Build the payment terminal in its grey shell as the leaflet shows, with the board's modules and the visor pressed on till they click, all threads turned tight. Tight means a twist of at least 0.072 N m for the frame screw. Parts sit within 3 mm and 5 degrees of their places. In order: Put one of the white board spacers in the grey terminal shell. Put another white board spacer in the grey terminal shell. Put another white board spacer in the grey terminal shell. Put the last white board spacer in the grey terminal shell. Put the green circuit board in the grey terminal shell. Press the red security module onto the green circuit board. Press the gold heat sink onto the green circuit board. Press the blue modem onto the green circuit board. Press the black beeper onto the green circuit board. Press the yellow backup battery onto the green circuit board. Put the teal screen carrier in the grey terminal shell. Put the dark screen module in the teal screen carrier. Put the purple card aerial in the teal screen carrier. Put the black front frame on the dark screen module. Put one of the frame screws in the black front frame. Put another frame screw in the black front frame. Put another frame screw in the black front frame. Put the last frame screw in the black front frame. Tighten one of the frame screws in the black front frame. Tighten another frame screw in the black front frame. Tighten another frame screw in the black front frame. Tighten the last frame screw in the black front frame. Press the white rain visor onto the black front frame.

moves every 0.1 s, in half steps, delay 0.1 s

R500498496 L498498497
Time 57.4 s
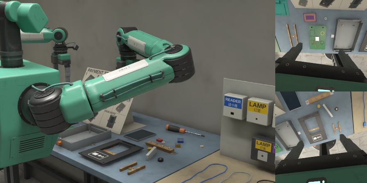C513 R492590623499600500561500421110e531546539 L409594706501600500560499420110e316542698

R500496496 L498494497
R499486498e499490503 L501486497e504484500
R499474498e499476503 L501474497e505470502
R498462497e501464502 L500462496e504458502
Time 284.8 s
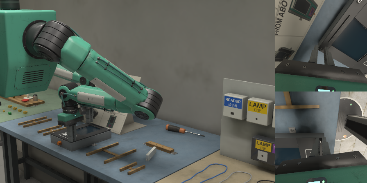C513 R429648637501600500435500424008e508594589 L442647701500600500476500403018e361576745

R496496498501628501500 L497498500501376499500
R497498500503628500500e460546455 L497498500500376500500
R497498500503628500500e478522477 L499500499500376500500
R500496500503626500500e496504496 L500500497501376499500
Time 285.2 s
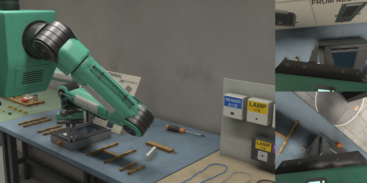C513 R429648637500600500400500503008e499605579 L442647701500600500561500421018e358585741

R500496500503624500500e501500501 L500500497501376499500
R501496499501622499500e500500500 L499498499501378499500
R501496499501624499500e503496500 L500498497501376499500
R503496497501626499500e488512487 L500498497501376499500
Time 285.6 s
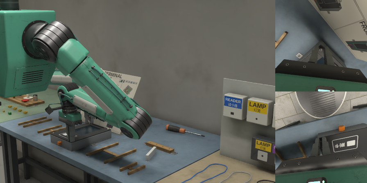C513 R428648638500600500440500580008e498606578 L442647701500600500600500498018e356594736

R504496496500608500510 L500498497501394499482
R504496496500528500509 L500498497500474500500
R502498496501434499500 L503498497500566500500e508472523
R500500500500384497500 L503498500500616500500
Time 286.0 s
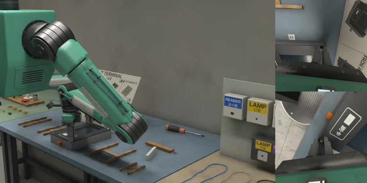C513 R428648637499600500500500600018e495609575 L441647701500600500582500557008e354600730

R500500500499378499500e551442557 L501498499500624500500
R499498499497376500500 L501498499500626500500
R499498499499378499500 L501498499499626501500
R499498499500378500500 L501498499499628501500e517452530
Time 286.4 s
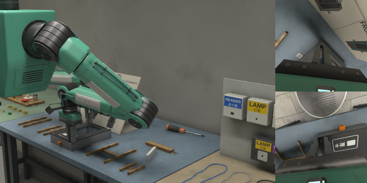C513 R429648638500600500423500564017e505598586 L442647701500600500597500476007e356592737

R499498499499376501500 L500498500500628500500
R499498499497376500500e531432559 L500498500500628500500
R499498499499376499500 L500498500500626500500
R499498499500376500500 L500498500499626501500
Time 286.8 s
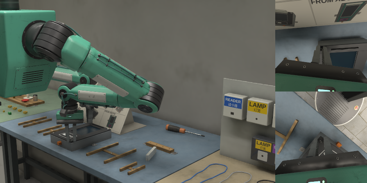C513 R429648637500600500402500481017e511585597 L442647701500600500541500409007e359583743

R497498500500376500500 L499498501499626501500e518456519
R499498499499378499500 L499498501500624500500
R499498499499378499500e504424565 L499498501500624500500
R497498500497376500500 L499498501500626500500
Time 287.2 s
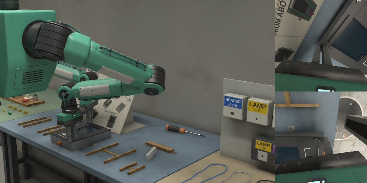C513 R429648637500600501454501411017e514572609 L442647701500600500454500411007e363574746

R497498500497374500500 L498498504500628500500
R499498499499376499500 L498498504500626500500e518460510
R499498499499378499500e478422567 L498498504500626500500
R497498500499376499500 L498498504500626500500
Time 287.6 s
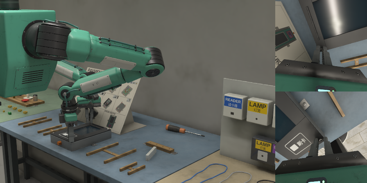C513 R429648637500600500541500409017e512556623 L442647701500600499402500480007e366567748

R497498500499376499500 L500498506501626499500
R499498499499378499500e480450538 L501498504501624499500
R500498497499376499500e494482511 L501498504501626499500e523460503
R500500497497378500500e500496500 L501498504501624499500
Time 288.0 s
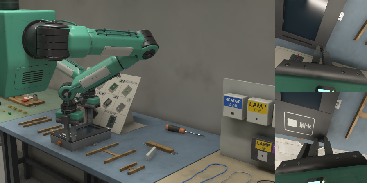C513 R428648638501600500597500476017e506542636 L442647701500600499424500565007e369560750

R499500499497376500500e500498500 L501498504500626500500
R499500499499376499500e498488507 L501498504500628500500
R499498499500394500483e485472519 L501498504501608499510
R500498500500476500500e516522476 L501498504501526499500
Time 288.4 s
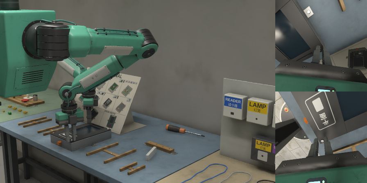C513 R428648637500600500580500561017e506541636 L441647701499600499503501600007e373553750

R500498500500566500500 L500498503501434499500
R496498496501616501500e545592419 L499498496501386499500
R496498496501624501500 L499498496501378499500
R496498496501626501500 L497498497501378499500
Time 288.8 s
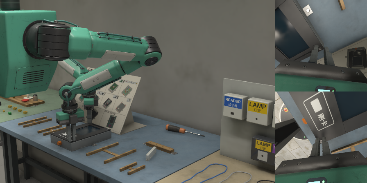C513 R429648638501600500591500541008e511551628 L442647701500600500480500598017e372555750

R495498494501626501500 L499498499501376499500e487530495
R495498494503628503500 L497498497500374500500
R495498494501626504500 L497498497500376500500
R495498494501628504500 L497500497501376499500
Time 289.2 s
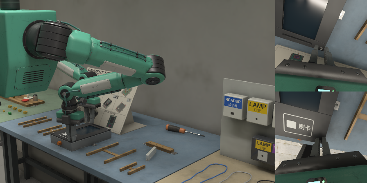C513 R429648638501600500589499455008e514567614 L442647701500600500411500546017e369561750

R495498494500626503500e496558443 L499498499501378499500e489532491
R495498494500628503500e492552447 L499498499500376500500
R495498494503628503500e488556443 L499498499500374500500
R493498496503626503500e482562440 L499500499501376499500
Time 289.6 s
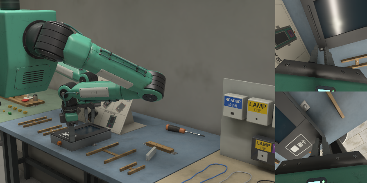C513 R429648638501600500520500402008e513580602 L442647701500600500409500458017e365568748

R494498497503626503500 L499498499501378499500
R494498497501628504500 L497498497501378499500
R494498497501628501500 L496498498500374500500e488536484
R496498498501626501500 L499500499500376500500
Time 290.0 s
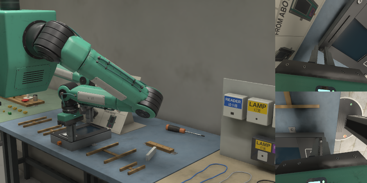C513 R429648638500600500435500424008e508593590 L442647701500600500476500403017e361576745

R497498497501628501500 L499500499501376499500
R497498497501626501500e459550451 L499500499501378499500
R497498497501628501500e474530470 L499498499501376499500
R499498499501628501500e489512486 L499498499500376500500e489538477
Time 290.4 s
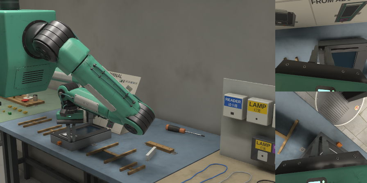C513 R429648638500600500400500503008e500604580 L442647701500600500561500421017e358585741

R500498497501626501500e501498499 L499498499500378500500
R500498497501626499500e501500499 L499498499501374499500
R500498497501624499500e497504497 L500498497501378499500
R502498496500626500500e492510491 L500498497501376499500
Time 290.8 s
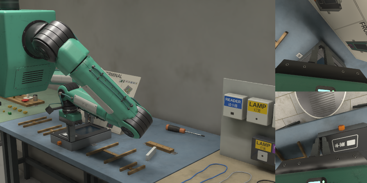C513 R428648638500600500441500581008e498606578 L442647701500600500600500499017e356593736

R502498496500616500500 L500498497501386499500
R503498494500574500500 L500498497501426499500
R503498494500530500500
hold
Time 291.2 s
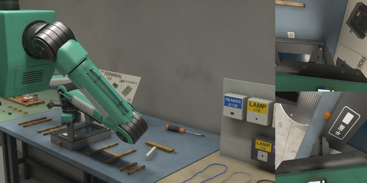C513 R428648638500600500513500599008e494610575 L442647701500600500573500568017e354602730

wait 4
L500498497
hold
hold
R500498497500500500500
hold
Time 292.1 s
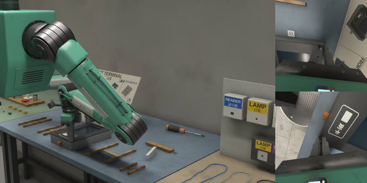C513 R428648638499600501515499599008e494610574 L442647701500600500572500569017e354602729

hold
hold
R499498499
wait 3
R500498497499450499510 L499498499500548500482
R502498496497400497500 L499500499499598501500
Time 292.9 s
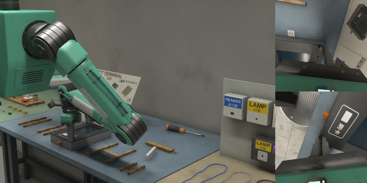C513 R428648638499600501515499599008e494610574 L442647701500600500572500569017e354602729

R502498496499376496500 L497500500499624501500e514452539
R500498497499378499500 L499500499499624501500
R499498499500376500500e547438552 L499496499500624500500
R497498500499376501500 L499496499500622500500
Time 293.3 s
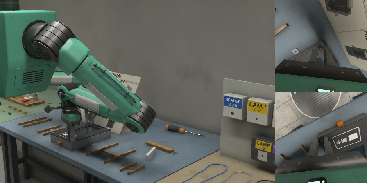C513 R429648638501600500440500580018e503601583 L442647701500600500600500497017e356593736

R499498499497376500500 L501496499499624499500
R499498499499376499500e532436555 L501496499500624500500e516456526
R499498499500378500500 L501496499500624500500
R499498499500378500500 L500496500500624500500
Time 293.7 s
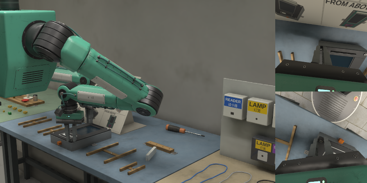C513 R429648638501600500400501503018e510588595 L442647701500600500560500420007e359585742

R499498499497378500500e518432557 L500496500500622500500
R499498499499374499500 L500496500500624500500
R497498500499378499500 L500496500500622500500e521458516
R497498500497376500500e504428562 L500496500500626500500
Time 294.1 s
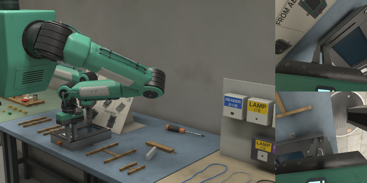C513 R429648638500600500435500424018e514574607 L442647701500600500475500403007e361577745

R499498499497376500500 L500496500500626500500
R499498499500376500500e492418565 L501496501501624501500
R497498497500376500500 L501496501501624501500
R499498499499374499500 L500496503501626501500
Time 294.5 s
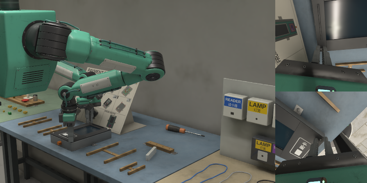C513 R429648638500600500519500402018e513559621 L442647701500600499409500459007e365569748

R499500499499378499500 L500496503501622501500
R499498499499378499500 L501496501500624500500e521464505
R499498499499376499500e479458533 L501496501500624500500
R499498499499376499500e495482510 L501498501500624500500
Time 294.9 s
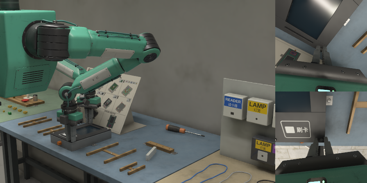C513 R429648637500600501589500455018e507544634 L442647701500600499411500547007e368562750

R499500499499376499500e503502497 L501496501503624500500
R499498499499376499500e500498500 L501496501503624500500
R499500499499378499500e493482513 L501496501500624500500
R499500499499394499482e478464529 L501496501500608500510
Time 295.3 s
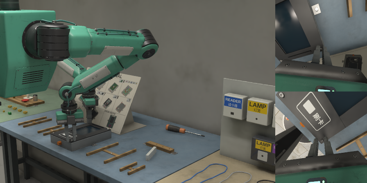C513 R429648637500600500591500542018e506542636 L442647701500600500481500598007e372555750

R499498499500478500500e509518483 L501496501503524500500
R499498499500566500500e544574433 L500498500503436500500
R496498496501614501500 L499500496500386500500
R496498496501624501500 L500498494501376499500
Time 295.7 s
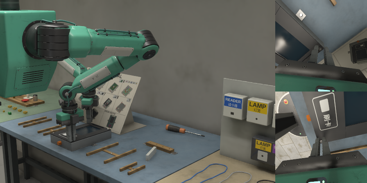C513 R429648638501600500580500560008e508546633 L442647701500600500503500600017e374553750

R496498496501626501500 L497498497501376499500
R495498494501628504500 L497498497501376499500e486530497
R495498494501628504500 L497498497501376499500
R495498494501628504500 L500498497501376499500
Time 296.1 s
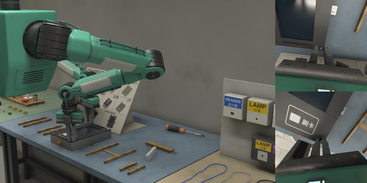C513 R429648638501600500597499476008e514562618 L442647701500600500423500564017e369560750

R495498494501628504500 L499498499500374500500
R495498494500628503500e497558442 L497500497500376500500e487532493
R495498494500628503500e493552449 L497500497501376499500
R493498496501626501500 L499498499501376499500
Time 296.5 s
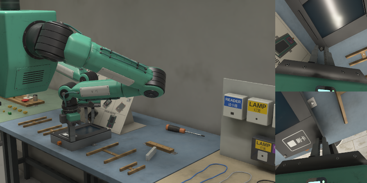C513 R429648638501600500541500409008e514577605 L442647701500600500402500480017e366567749

R493498496503626503500 L499498499501376499500
R494498497503626503500 L499498499500378500500
R494498497503626503500 L497498497500378500500e488534487
R494498497501626501500 L497498500501376499500
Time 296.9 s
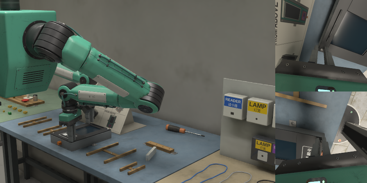C513 R429648638501600500454500411008e510589594 L442647701500600500455500411017e363575746

R496498498501628501500 L497500500501376499500
R497498497503628503500 L499500499501376499500
R497498497503628503500 L499500499500376500500e489538480
R499498499501626501500e470536465 L499498499500378500500
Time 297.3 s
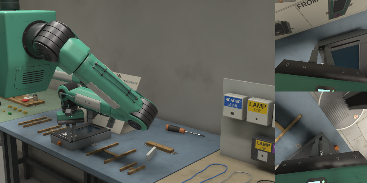C513 R429648638500600500402500481008e502602582 L442647701500600500542500409017e359583743

R499498499500626500500e492510491 L499498499501378499500
R500498497500626500500e500500500 L500500497501376499500
R500498497500626500500e499502496 L500500497501374499500
R500498497501624499500e501500499 L500500497501376499500
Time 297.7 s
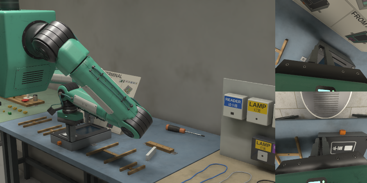C513 R428648638500600500425500566008e498606578 L442647701500600500597500477017e357591738

R502498496501626499500e499502496 L500498497501376499500
R502498496500616500500 L499498499501386499500
R502498496500574500500e479520478 L499498499500426500500
R503498494500528500500
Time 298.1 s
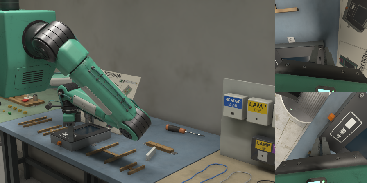C513 R428648638500600500503500600008e496608576 L442647701500600500580500560017e354600731

hold
R503498494499500499500
L500498497
R500498497500500500500
hold
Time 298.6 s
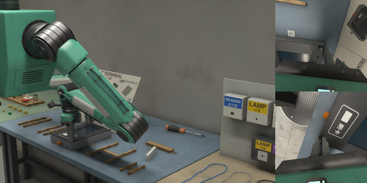C513 R428648638499600501515499599008e495609575 L442647701500600500572500569017e354601729

hold
hold
R499498499500500500500
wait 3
R499498499499492499510 L499498499500506500482
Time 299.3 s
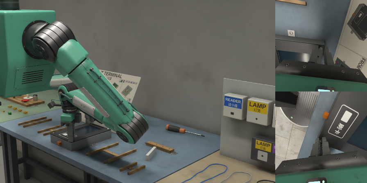C513 R428648638499600501516499599008e495609575 L442647701500600500572500569017e354601729

R500498497497454497500 L499498499500546500500
R502498496500414497500 L500498500501590499500
R503498497499392499500e551448543 L501498501500614500500e512456536
R500498497499388499500 L501500501500618500500
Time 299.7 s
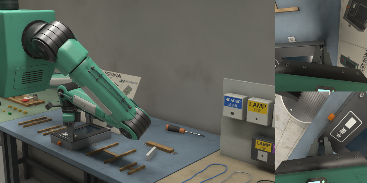C513 R428648638500600500484500599018e499606579 L442647701500600500590500543007e355599732

R499498499500388500500 L503500503500616500500
R499498499499386501500e537444548 L503500503500618500500e515456530
R500498500497388500500 L503500503500618500500
R500498500499390499500 L503500503501618499500
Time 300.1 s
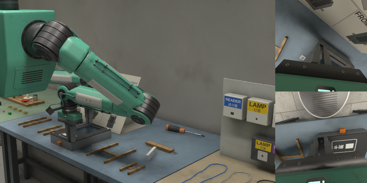C513 R428648637500600500417500556018e507595588 L441647700499600499592500461007e357590739

R500500500500390500500e527442549 L503500503501618499500
R499498499499390501500 L504500502501616499500
R499498499497390500500 L504500502500616500500e518458519
R499498499499390499500 L504500502499614499500
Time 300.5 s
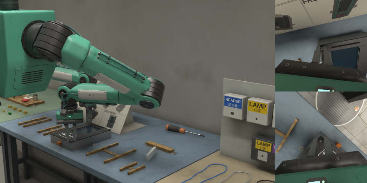C513 R428648638500600500402500478018e512583599 L441647701499600500531500405007e360582743

R500498500500388500500 L506500500499594499500
R499500499499388501500e507436554 L506500500500570497500
R499500499500386500500 L506500500501562499500
R499500499499388499500 L504500499500560497500
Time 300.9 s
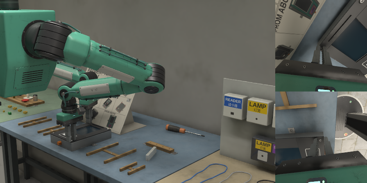C513 R428648638500600500448500414018e514570611 L441647701499600500464499407007e362575746

R500498497499388499500e493430559 L504500499500558497500
R499498499499388499500 L504500499499558499500
R499498499499388499500 L504500499500558500500
R499500499497406500482 L504502499501556499500e514478506
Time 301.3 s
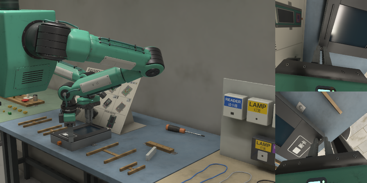C513 R428648638500600500527500404018e512557623 L441647701499600500428499430007e364572747

R501498499499484501500e506496495 L503502497500558497500
R499498501501568501500 L503502497499558499500
R500498500501612501500 L503502497500558500500
R501498499503622500500 L503502497500556500500
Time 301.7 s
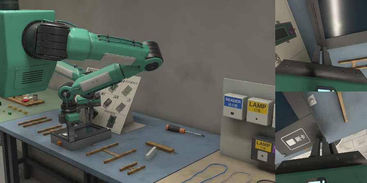C513 R428648637500600499543499410008e512555624 L442647701500600500407500464007e366567748

R501498499503622500500e510570432 L503502497500536500500
R503498497501622501500
R502498496501622501500 L501502499501504499500
R503498494500622500500e495564439
